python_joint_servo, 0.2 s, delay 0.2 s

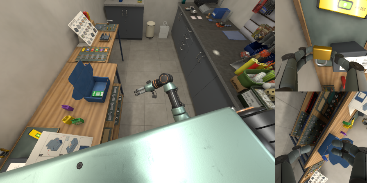R joints 1 9 108 53 -92 -96, 444 -107 169, 16 70 -70, -35 70 62, 50, tips 0 -34 131, 12 33 132, -12 33 132. L joints 8 62 45 51 -80 26, 291 778 117, -17 14 -98, -45 -89 -5, 44, tips 0 33 145, 12 -28 146, -12 -29 146. Torso joints 824. Base. Camera 106 -8 771, 50 -14 -85, -26 -97 0
right.servo_j([0.011, 0.157, 1.886, 0.929, -1.607, -1.668])
right.gripper.move(0.050)
right.move_thumb(0.000, -0.034, 0.131)
right.move_index(0.012, 0.033, 0.132)
right.move_middle(-0.012, 0.033, 0.132)
left.servo_j([0.148, 1.088, 0.783, 0.886, -1.391, 0.451])
left.gripper.move(0.044)
left.move_thumb(0.000, 0.033, 0.145)
left.move_index(0.012, -0.028, 0.146)
left.move_middle(-0.012, -0.029, 0.146)
torso.move(0.824)
base.move(0.000, 0.000, 0.000)

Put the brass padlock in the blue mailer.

right.servo_j([-0.001, 0.149, 1.909, 0.918, -1.613, -1.664])
left.servo_j([0.135, 1.097, 0.779, 0.906, -1.382, 0.443])
left.gripper.move(0.030)
left.move_thumb(0.000, 0.014, 0.140)
left.move_index(0.012, -0.013, 0.142)
left.move_middle(-0.012, -0.015, 0.143)
base.move(0.076, -0.038, 0.050)
